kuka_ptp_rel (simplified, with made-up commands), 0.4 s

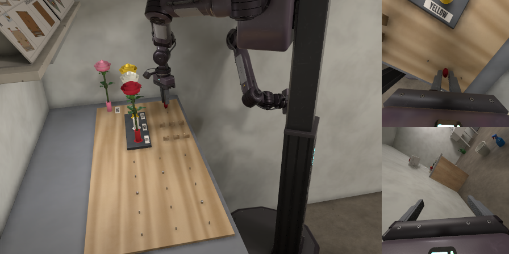R joints 36 14 -141 82 -79 13 -167, -102 -291 883, -82 -55 -18, -21 57 -79, 110. L joints 86 -4 -126 66 -55 10 43, 492 -19 926, 0 0 -100, 86 -51 0, 16. Torso joints 902. Base. Camera -217 1272 1552, 37 -81 -46, -92 -40 -4

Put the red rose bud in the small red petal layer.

L: PTP_REL {A1 1.75, A2 0.95, A3 1.15, A4 2.22, A5 -1.19, A6 0.06, A7 0.57}
L: GRIP(14.0)
